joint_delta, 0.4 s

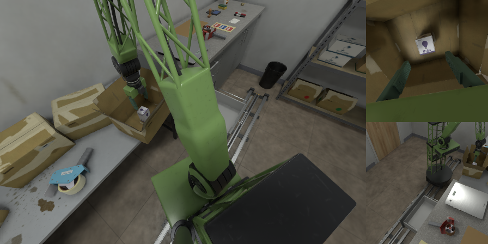R joints -12 24 136 0 20 -22, 573 109 934, 0 0 -100, 55 -83 0, 85. Torso joints 599. Base. Camera 2 160 1508, 48 -28 -83, -50 -87 0

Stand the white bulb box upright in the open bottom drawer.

R500533513503451497500 B500500500
